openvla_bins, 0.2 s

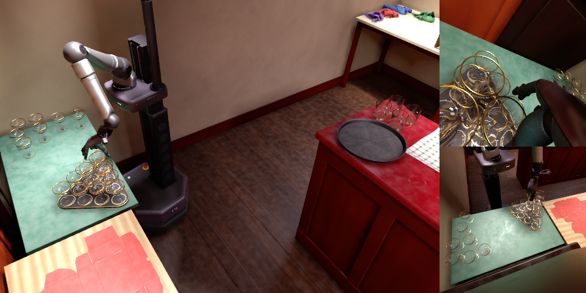R -640 49 1835, -1 74 67, -99 6 -8, 96, tips 15 -12 123, 24 106 124, 6 106 125, -10 40 66, -22 39 59. Base. Camera 1483, 0 -75 -66

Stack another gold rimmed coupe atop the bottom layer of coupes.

112 109 126 128 124 126 255 128 128 128 128 128 128 128 128 128 128 128 128 128 128 128 128 128 128
